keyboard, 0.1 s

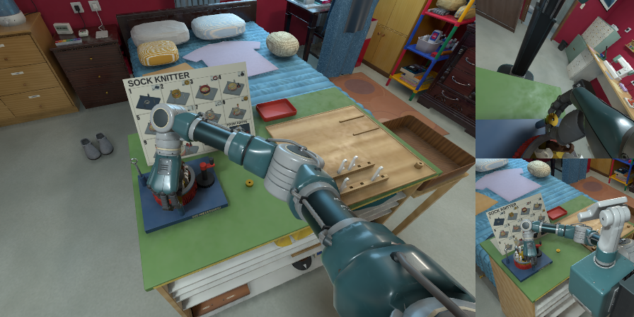R -166 549 354, -1 100 -1, -13 -1 -99, 18, tips 16 29 124, 24 61 126, 6 63 125, -10 42 56, -22 41 51. Base. Head -20 47. Camera 648, 0 73 68, 100 0 0

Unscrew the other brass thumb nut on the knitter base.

> d1 x15
